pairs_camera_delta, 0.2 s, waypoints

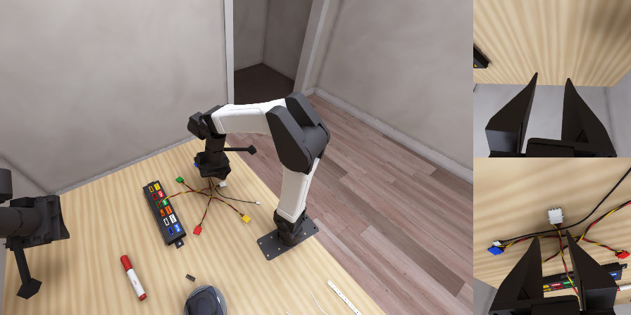R -52 59 738, -18 71 68, 42 68 -61, 36. L -446 202 512, -15 27 95, -95 21 -21, 38. Camera 1444, 0 -67 -74

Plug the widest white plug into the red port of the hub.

R: position x=+0 y=+6 z=+6 rotation rx=-0.4 ry=-1.0 rz=+0.7 | L: position x=+0 y=+0 z=+0 grip=-1
